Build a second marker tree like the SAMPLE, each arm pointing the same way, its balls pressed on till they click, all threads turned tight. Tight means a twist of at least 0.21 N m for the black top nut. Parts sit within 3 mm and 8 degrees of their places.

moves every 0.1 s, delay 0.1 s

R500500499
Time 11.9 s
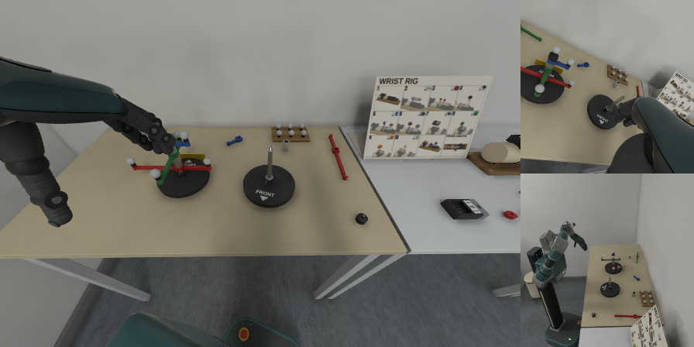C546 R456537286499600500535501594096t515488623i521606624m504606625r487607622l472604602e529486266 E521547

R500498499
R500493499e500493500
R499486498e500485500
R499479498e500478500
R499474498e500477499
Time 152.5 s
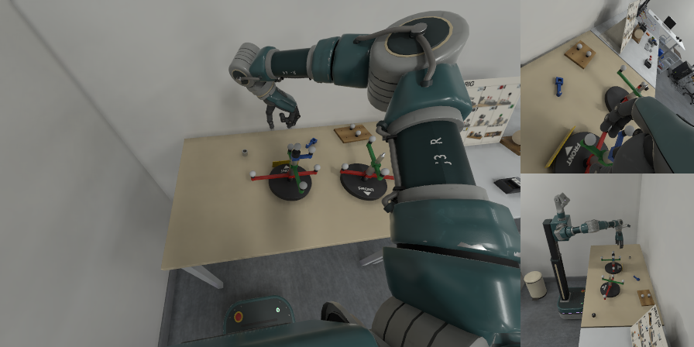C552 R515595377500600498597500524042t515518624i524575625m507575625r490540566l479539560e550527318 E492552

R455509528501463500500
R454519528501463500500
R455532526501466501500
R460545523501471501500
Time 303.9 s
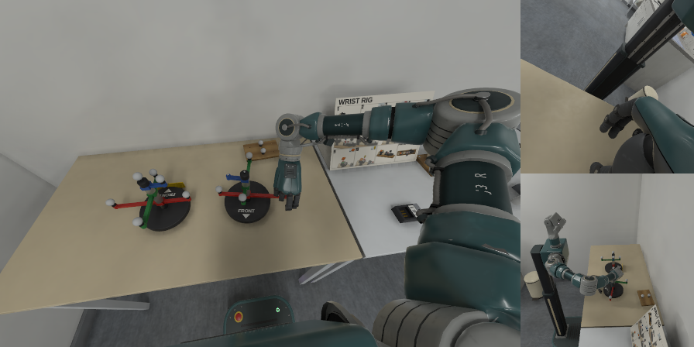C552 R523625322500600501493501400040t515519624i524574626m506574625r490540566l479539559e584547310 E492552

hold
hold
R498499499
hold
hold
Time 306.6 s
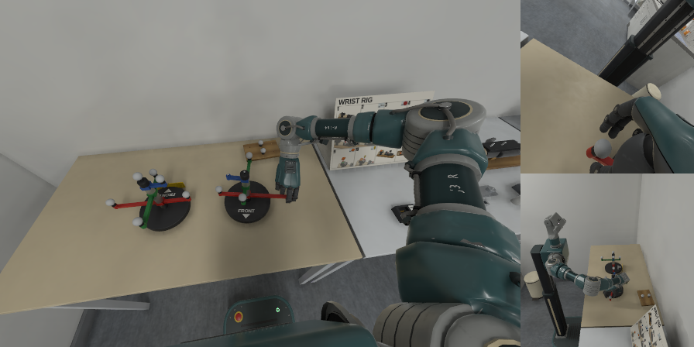C552 R525635334500600500494500400040t515519624i524574626m506574625r490540566l479539559e579553313 E492552

Rt500504500i500494500m500495500
Rt500504500i500494500m500495500
Rt500504500i500494500m500495500
Rt500504500i500494500m500495500
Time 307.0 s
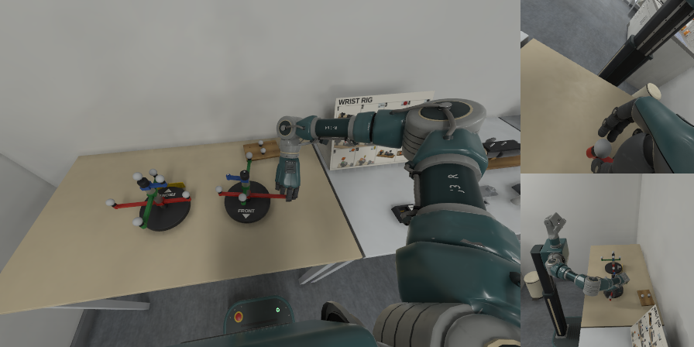C552 R525635334500600500494500400027t515524624i524565626m506567625r490540566l479539559e579553313 E492552

Rt500504500i500494500m500495500
Rt500504500i500498500m500495500
Rt500499500m500495500
Rt500505499i499495499m500498499r500500499
Rt501511497i499492498m500497498r500500497l500500498
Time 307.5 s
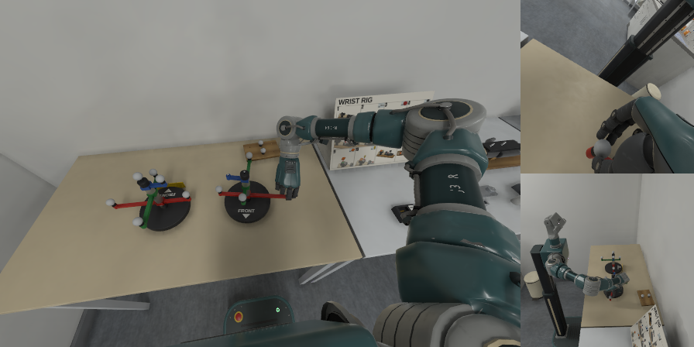C552 R525635334500600500494500400020t515526625i524562626m506562626r490540566l479539559e579553313 E492552

Rt501513497m500496498l501500497
Rt501511498m500496498r500500497
Rt501510498r500500497l501501497
Rr500500497
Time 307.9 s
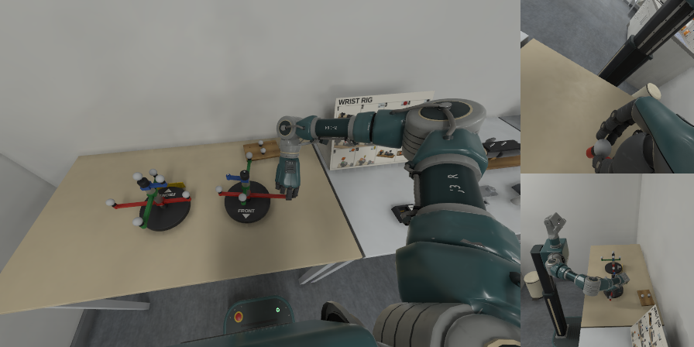C552 R525635334500600500493500400018t515528624i524561626m506562625r490540563l479539556e579553313 E492552

Rr500500497l500500498
Rr500501497l500500498
hold
R499500500r500501498l500501498
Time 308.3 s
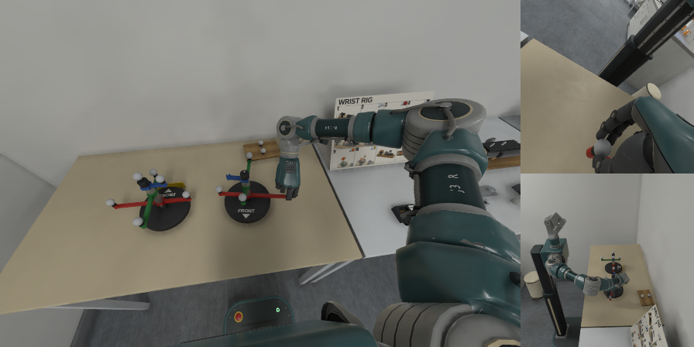C552 R525635334500600500493500400018t515528625i524561626m506562625r490540559l479540553e579553313 E492552

R499500502
R499500503
R499500504t501510497i498491497m499494498r500501499l500501499e497498501
Rt501511497i498490496m499493497e496497502
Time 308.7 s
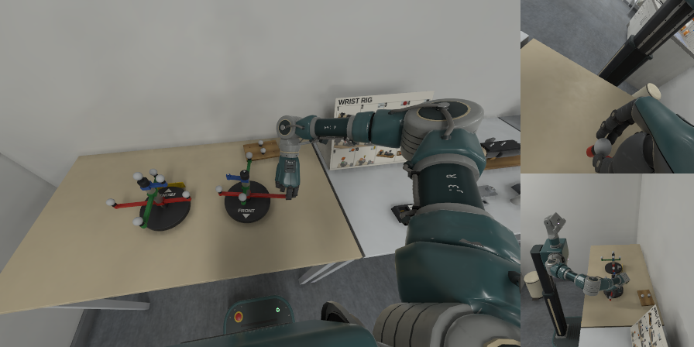C552 R525635335500600500494500400018t515530624i525562627m506563626r490541558l479541552e578553314 E492552

R499500499t501511497i498488496m500491497e502501499
Rm500491496r499501499
hold
Ri497490497m500493497r500501499
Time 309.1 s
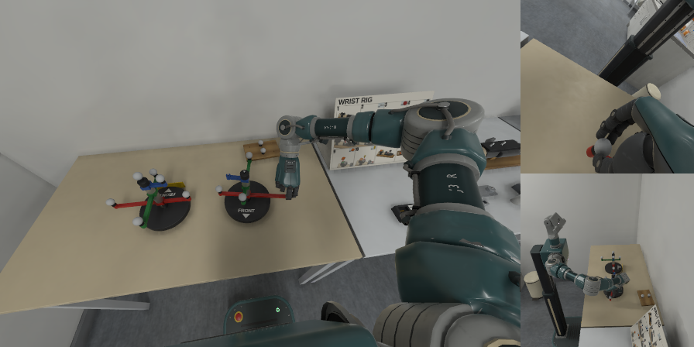C552 R525635334500600500494500400017t515530624i525561626m506563625r490542556l478541551e578553314 E492552

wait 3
R499499502
R499499503
R499500504
R499500504
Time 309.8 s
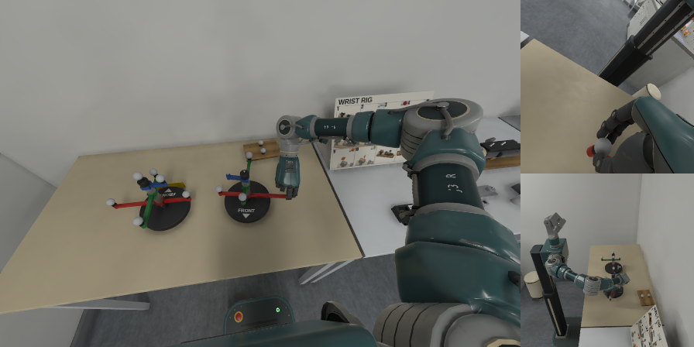C552 R525635335500600500494500400018t515530624i524563626m507564625r490543556l478542551e578553314 E492552

R499500499500500500500i498488496m499491497
hold
hold
hold
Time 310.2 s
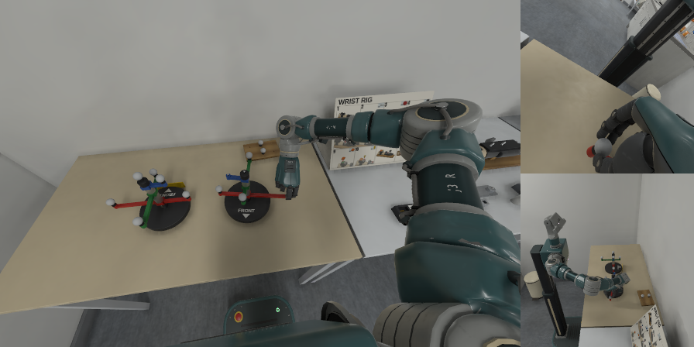C552 R525635334500600499494499400018t515530624i524562626m506563625r490543556l478542551e578553314 E492552

hold
hold
R499500499
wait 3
Ri499490497m500493497
Rt500505499i499495499m500497499
R499499500t500499500i499500500m499500500
Ri499501500m500501500
Rt500498500i500501500m500501500
R499500500501500500500t500498500i500502500m500502500
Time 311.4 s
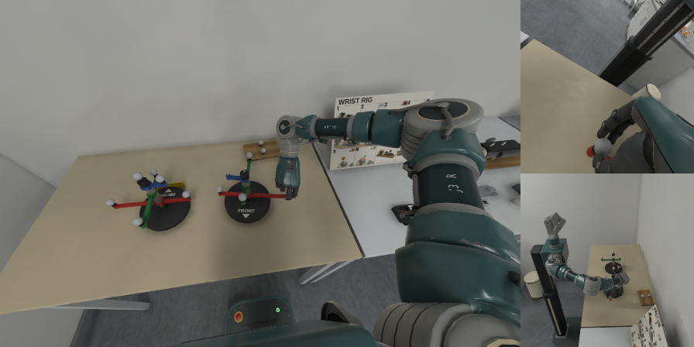C552 R525635334500600499494499400021t515528624i524564627m506564626r490543556l478542551e578553314 E492552

Rt500496500i500503500m500503500
Rt500492500i500511498m500509499r500498503l500499503
Rt500494500i499511498m501509499r500498506
Ri500506499m501505500r500498506l501497504
